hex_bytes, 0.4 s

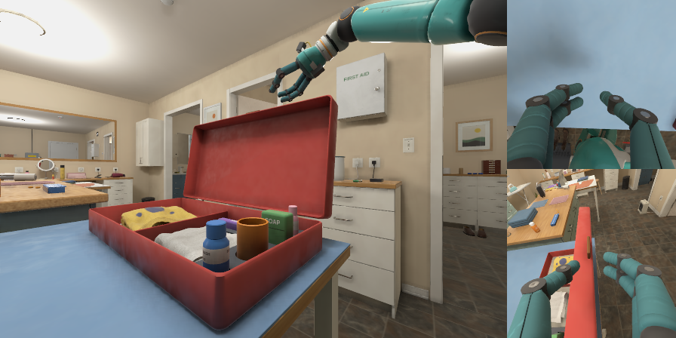R 77 -231 611, -70 51 51, 64 13 76, 34, tips 0 -26 146, 12 25 147, -12 25 146. L -478 -29 73, 0 100 -1, 66 1 76, 24, tips 0 21 146, 12 -20 147, -12 -20 146. Base. Head -12 0. Camera 169, 0 0 100, 100 0 0

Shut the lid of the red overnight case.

7B37AF9DC7F68157ECD0380080E7FF8007E87FF8007E9800800800800800800800CF3800800800800800800800800800800800800800800
